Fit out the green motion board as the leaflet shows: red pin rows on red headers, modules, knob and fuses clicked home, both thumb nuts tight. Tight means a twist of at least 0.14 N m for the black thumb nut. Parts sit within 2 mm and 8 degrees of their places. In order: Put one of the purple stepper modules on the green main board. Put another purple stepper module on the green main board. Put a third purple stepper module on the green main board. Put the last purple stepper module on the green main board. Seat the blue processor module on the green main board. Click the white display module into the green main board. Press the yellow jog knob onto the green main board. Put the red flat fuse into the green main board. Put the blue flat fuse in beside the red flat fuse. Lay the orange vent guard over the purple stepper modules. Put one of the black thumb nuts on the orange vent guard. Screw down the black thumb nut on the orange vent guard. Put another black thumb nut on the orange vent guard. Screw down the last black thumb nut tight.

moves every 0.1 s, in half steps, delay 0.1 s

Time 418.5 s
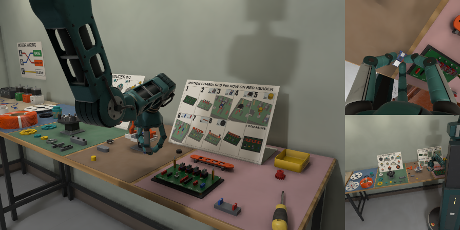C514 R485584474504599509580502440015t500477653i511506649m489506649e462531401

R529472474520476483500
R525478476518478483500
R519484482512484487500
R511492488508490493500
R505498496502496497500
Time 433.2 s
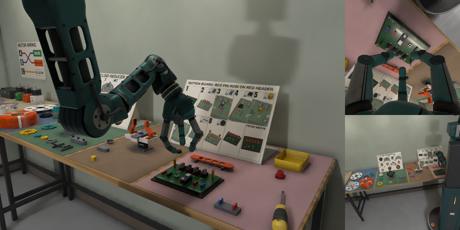C514 R509570445511598513415503553044t500469652i526515652m474515652e457533393

R489476512511492488500
R493486510508494493500
hold
R499498502501500498500
hold
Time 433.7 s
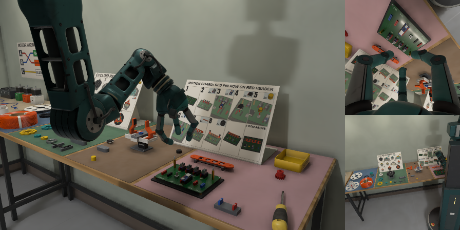C514 R507564448518596521413505548045t500469652i527515652m473515652e454534389

hold
R502510497496496502500t500503500i498499500m502499500
R506522495493490502500t500505500i496498500m503498500
R510536493488484506500t500505500
R513548490484480508500t500505500i496498500m503498500
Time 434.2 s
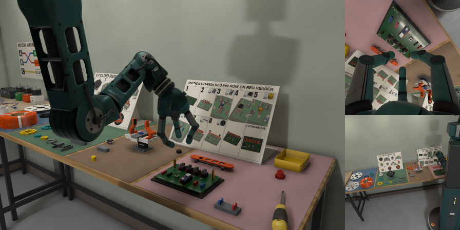C514 R508567447516597519410506544040t500472652i525514652m475514652e454534389

R514556488483474510500t500505500i496498500m503498500
R515560486482472511500t500505500i496498500m503498500
R515558486483474510500t500505500i496498500m503498500
R512552487486476509500t500505500i496498500m503498500
R509544492488482509500t500505500i496498500m503498500
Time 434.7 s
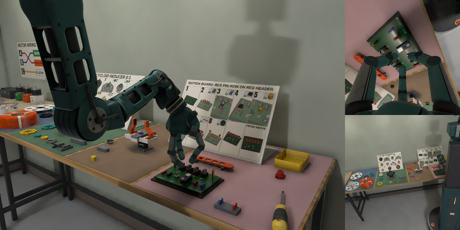C514 R512583443504600504402503521027t500480652i519511652m480512652e455534390

R506532495494490505500t500505500i496498500m503498500
R501526498t500505500i496498500m503498500
R498526499t500505500i496498500m504498500
R500522500500500500500t500505500i496498500
R500516500t500505500i496498500m504498500
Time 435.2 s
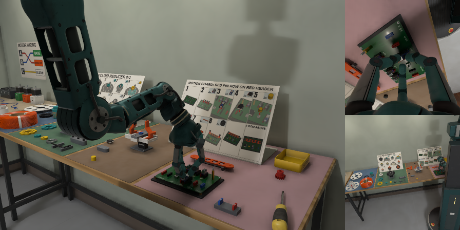C514 R513591442500600500401500514013t500488652i513507652m484509652e457534391

R500518500t500505500i498499501m504498500
R497522500t500504500i498499501m504498500
R494522498t500504500i498499501m500500501
Rt500498501i497498501
Rm501500499
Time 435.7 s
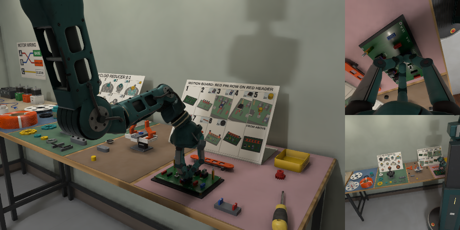C514 R514592442501600501401501514006t500493652i509505652m486508654e457534391

Ri496498500
Rt500500501i499500500m503498499
R497518500t500512494i485491490m518489490
R502514501t500524485i472484476m532481476
R500504500t500531476i464479463m541477462
R500492500
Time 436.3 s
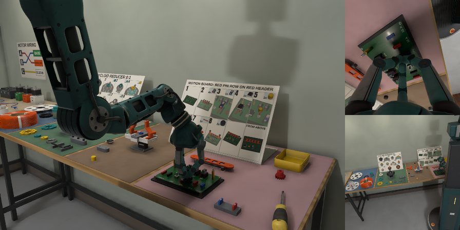C514 R513592442500600501401500513002t500493652i505503651m486508653e457534391

R500478500t500523483i475485476m533481473
R500464500t500506494i493496493m516491490
R502456501t500494500i507504501m502499498
R498458499502502497500i507504503m495503503
R495454504506504495500t500490502i511506503m491505502
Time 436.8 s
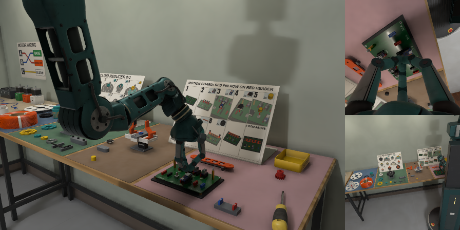C514 R513586442500600500401500514000t500491651i506503649m493504650e457534391

R490442510509508492500t500487501i513507502m488507501
R486436515515510486500t500484501i515509501m486508501
R481440516519512484500t500487500i512507500m488507500
R479450514521514486500m492504500
R482460514520512487500
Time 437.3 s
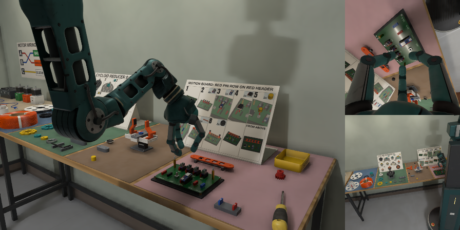C514 R511571445510599511403508522039t500472653i524514652m477514652e454534388

R489474512514508491500
R494486508509504494500
R498494506504502498500
hold
hold
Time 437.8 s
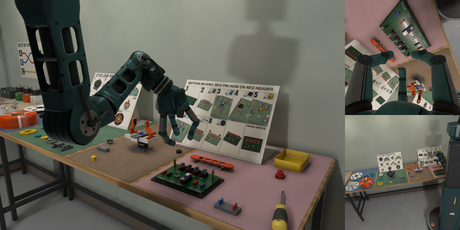C514 R508565448519596522405512529046t500469652i527516652m473516652e452535386

hold
R502510497499510504500t500505500i496498500m504498500
R505520494498522509500
R507534490500538513500t500505500i496498500
R510546487501552516500t500505500i496498500m504498500
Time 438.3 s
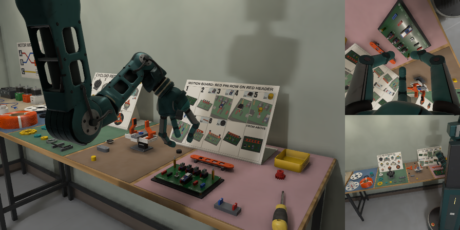C514 R508567447517596520407509537040t500472652i525514652m475514652e453534387

R511554486500560517500t500505500i496498500m504498500
R512556484498564519500t500505500i496498500m504498500
R512556484493564520500t500505500i496498500m504498500
R512552487489560522500t500505500i496498500m504498500
R510542493486546519500t500505500i496498500m504498500
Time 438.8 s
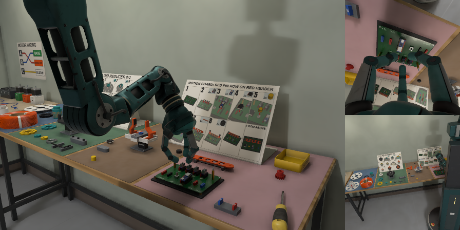C514 R511581443510599510440498580027t500480652i519511652m480511652e459533396

R509534494486530515500t500505500i496498500m504498500
R502528497493516510500t500505500i496498500m504498500
R498524499t500505500i496498500m504498500
R498520499t500505500i496498500m504498500
R497520498t500505500i496498500m503498500
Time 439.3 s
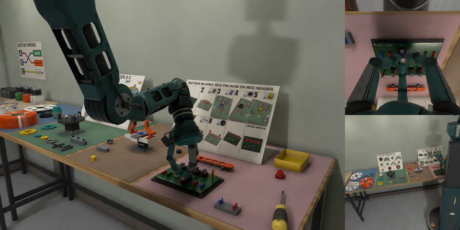C514 R512590442500600501463499593013t500488652i514508652m486508652e467529405

R496522495t500505500i496498500m504498500
R496526495t500504500i500500499
R495526494t500503500i500500499
R495526494
hold
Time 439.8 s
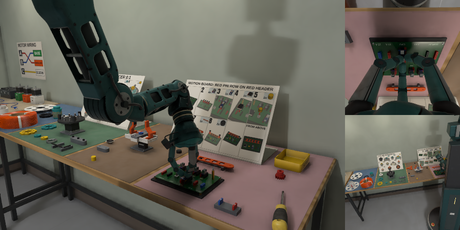C514 R513591442501600502463499593006t500494652i512507653m488507651e467529405

R495524494495498504500
Rt500501500m499501501
Rt500513493i484491490m514492492
R495522494t500520487i475486482m523487484
R498514496t500515491i480489487m518490490
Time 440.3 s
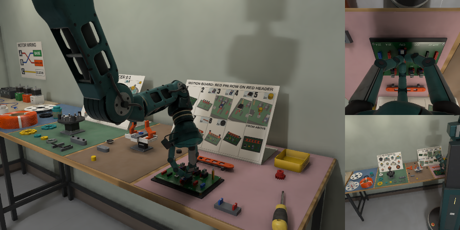C514 R513591442501600501463500593006t500495652i512507652m488507651e467529405

R499500502
R498498503t500506496i490494494m508495496
Rt500493500i501501500m498501501
Rt500485501i509505502m491505503
Rt500485501i510505502m490506503
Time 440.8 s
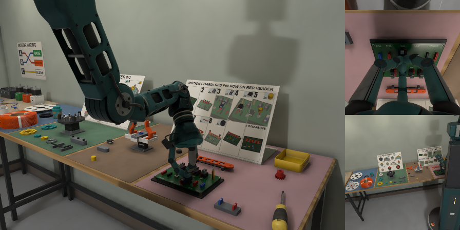C514 R512592442500600500463500593000t500495651i508505650m492505649e467529405

Rt500490501m490506503
Ri504502501m491505503
R502502501m492505504
R502498501t500499500i501501500m491505504
R502486501m491505504
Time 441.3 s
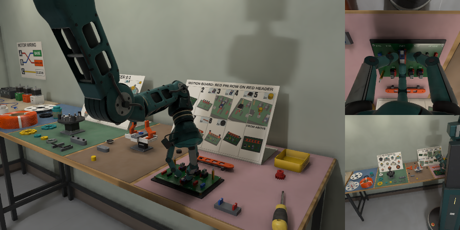C514 R512592442500600500463500593021t500480652i517510652m485508650e467529405

R504476501
R504480501m501499499
Rm504498498
hold
hold
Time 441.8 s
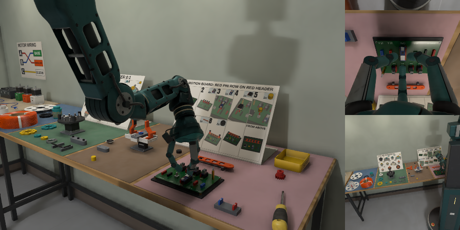C514 R513588442500600500462500593027t500479652i518511652m479512653e467529405

R500498500504496498500t500493500i506503500m496503500
R500492500506490495500t500489500i509505500m492505500
R502484501507486490500t500491500
R508476506508484489500
R529470524506486492500
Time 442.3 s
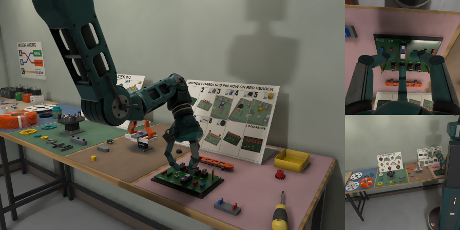C514 R513586442504600504457498590042t500470652i525515652m475515652e465530402

R552470544505490494500
R564472555505490494500
R565476556505490494500
R565478556503490492500
R565478553503488492500
